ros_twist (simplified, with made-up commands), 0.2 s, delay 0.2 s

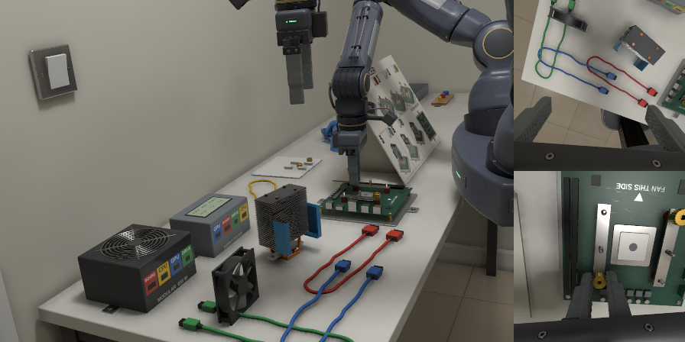R 391 -92 53, 0 0 -100, 14 99 0, 15. L 443 303 343, 0 0 -100, 0 -100 0, 110. Base. Camera 320 1186 500, 22 -93 -31, -98 -20 -10

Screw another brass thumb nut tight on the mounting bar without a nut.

right_twist: {linear: {x: 0.000, y: 0.000, z: 0.000}, angular: {x: 0.00, y: 0.00, z: -0.54}}
right_gripper: {position: 0.009}
left_twist: {linear: {x: 0.000, y: 0.000, z: 0.000}, angular: {x: 0.00, y: 0.00, z: 0.00}}
left_gripper: {position: 0.110}
cmd_vel: {linear: {x: 0.000, y: 0.000}, angular: {z: 0.00}}
